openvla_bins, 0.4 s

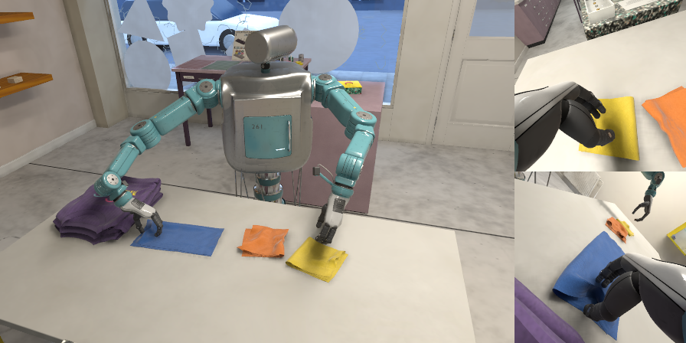R -384 211 1319, 6 88 47, 97 5 -23, 46, tips 15 16 124, 21 77 125, 4 78 125. L 193 185 1143, -30 65 70, 6 -71 70, 34, tips 15 -22 124, 21 -71 125, 4 -71 125. Base. Camera 1618, -4 -88 -48

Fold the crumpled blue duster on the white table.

128 129 128 126 131 123 88 129 138 127 128 122 127 128 125 128 128 128 128 128 128 128 91 128 128 128 128 128 128 128 128 128 128 128 128
